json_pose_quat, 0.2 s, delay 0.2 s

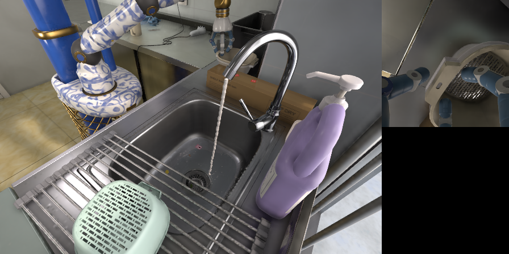R 446 475 885, 14 1 -99, 99 2 14, 47, tips 0 -31 147, 27 16 147, -27 16 146. Base. Camera 870 -339 1234, -43 57 -70, 79 61 2
{"arm": {"position": [0.446, 0.475, 0.885], "rotation": [0.045, 0.696, 0.714, 0.052], "gripper": 0.047, "thumb": [0.000, -0.031, 0.147], "index": [0.027, 0.016, 0.147], "middle": [-0.027, 0.016, 0.146]}, "base": [0.000, 0.000, 0.000]}

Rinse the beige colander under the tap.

{"arm": {"rotation": [0.045, 0.696, 0.715, 0.052], "gripper": 0.042, "thumb": [0.000, -0.027, 0.147], "index": [0.023, 0.014, 0.147], "middle": [-0.023, 0.014, 0.146]}, "base": [0.000, 0.000, 0.001]}
